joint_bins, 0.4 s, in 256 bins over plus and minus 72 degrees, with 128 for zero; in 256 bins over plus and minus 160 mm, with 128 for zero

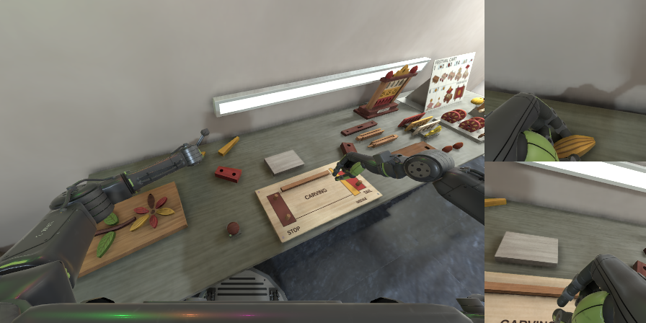R joints 2 78 -8 113 81 -47 27, 439 -337 865, -2 38 -93, 100 4 -1, 0, tips 15 38 124, 16 56 126, 6 43 74, -10 40 66, -21 39 60. L joints 56 33 -75 81 15 -69 125, 639 208 759, 43 -26 -87, -56 -83 -3, 10, tips 15 -29 124, 16 -64 125, 7 -44 67, -10 -40 59, -21 -40 53. Torso joints 362. Base. Head 0 49. Camera 100 -1 1328, 66 0 -75, 0 -100 0

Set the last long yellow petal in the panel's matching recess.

128 128 128 128 128 128 128 0 128 128 128 128 128 128 128 128 128 128 128 128 128 128 128 133 134 133 141 135 121 120 0 128 128 128 128 128 128 128 128 127 127 127 128 128 128 127 128 128 128 128 128 128
